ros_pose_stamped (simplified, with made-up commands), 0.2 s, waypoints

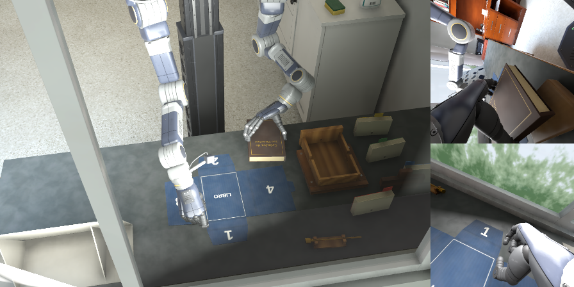R 587 -183 41, -1 32 -95, 99 -14 -6, 16, tips 17 25 107, 17 69 108, 6 43 75, -10 40 66, -21 39 60. L 358 103 78, 54 -20 -82, 30 95 -4, 96, tips 16 19 119, 22 -117 117, 5 -116 120, -12 -109 120, -28 -106 101. Base. Camera 1387 -357 1285, -65 17 -74, 28 96 -3
right_pose: {position: {x: 0.5870, y: -0.1831, z: 0.0405}, orientation: {x: -0.747, y: -0.645, z: -0.101, w: 0.125}}
right_gripper: {position: 0.0159}
right_thumb: {thumb_x: 0.0169, thumb_y: 0.0251, thumb_z: 0.1066}
right_index: {index_x: 0.0171, index_y: 0.0688, index_z: 0.1077}
right_middle: {middle_x: 0.0060, middle_y: 0.0433, middle_z: 0.0745}
right_ring: {ring_x: -0.0100, ring_y: 0.0401, ring_z: 0.0662}
right_little: {little_x: -0.0213, little_y: 0.0391, little_z: 0.0597}
left_pose: {position: {x: 0.3581, y: 0.1025, z: 0.0775}, orientation: {x: 0.139, y: 0.944, z: -0.064, w: 0.293}}
left_gripper: {position: 0.0960}
left_thumb: {thumb_x: 0.0161, thumb_y: 0.0194, thumb_z: 0.1190}
left_index: {index_x: 0.0217, index_y: -0.1174, index_z: 0.1172}
left_middle: {middle_x: 0.0050, middle_y: -0.1157, middle_z: 0.1204}
left_ring: {ring_x: -0.0121, ring_y: -0.1090, ring_z: 0.1204}
left_little: {little_x: -0.0279, little_y: -0.1063, little_z: 0.1010}
base: {forward: 0.0000, left: 0.0000, turn_left: 0.000}

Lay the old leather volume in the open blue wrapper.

right_pose: {position: {x: 0.6275, y: -0.1732, z: 0.0438}, orientation: {x: -0.751, y: -0.646, z: -0.079, w: 0.117}}
right_gripper: {position: 0.0172}
right_thumb: {thumb_x: 0.0169, thumb_y: 0.0241, thumb_z: 0.1066}
right_index: {index_x: 0.0171, index_y: 0.0693, index_z: 0.1076}
right_middle: {middle_x: 0.0060, middle_y: 0.0434, middle_z: 0.0747}
right_ring: {ring_x: -0.0099, ring_y: 0.0402, ring_z: 0.0667}
right_little: {little_x: -0.0205, little_y: 0.0391, little_z: 0.0597}
left_pose: {position: {x: 0.3848, y: 0.0621, z: 0.0763}, orientation: {x: 0.128, y: 0.945, z: -0.057, w: 0.296}}
left_thumb: {thumb_x: 0.0127, thumb_y: -0.0104, thumb_z: 0.1248}
left_index: {index_x: 0.0206, index_y: -0.0923, index_z: 0.1250}
left_middle: {middle_x: 0.0045, middle_y: -0.0991, middle_z: 0.1233}
left_ring: {ring_x: -0.0122, ring_y: -0.1088, ring_z: 0.1204}
left_little: {little_x: -0.0279, little_y: -0.1064, little_z: 0.1006}
base: {forward: 0.0000, left: 0.0001, turn_left: 0.000}
